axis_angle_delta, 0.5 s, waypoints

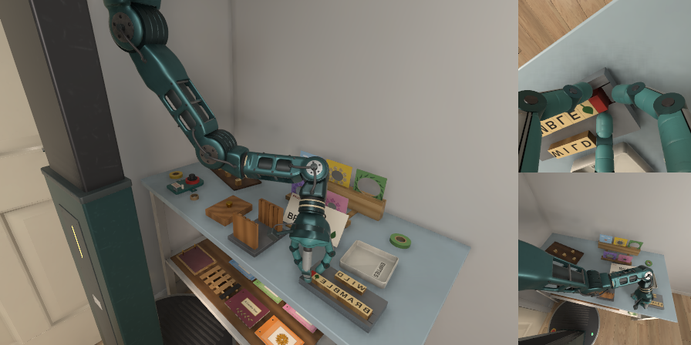R 153 -480 37, -3 -10 -99, 94 35 -6, 27, tips 0 -23 153, 15 9 152, -22 12 152. Camera -330 -689 538, 72 55 -42, 62 -79 2

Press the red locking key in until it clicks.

position: 0.0 -0.3 1.5; rotation: 0.93 -0.29 0.24 4.9; gripper: 2.9; thumb: 0.0 0.0 0.0; index: 0.4 0.2 0.0; middle: 0.1 0.0 0.0
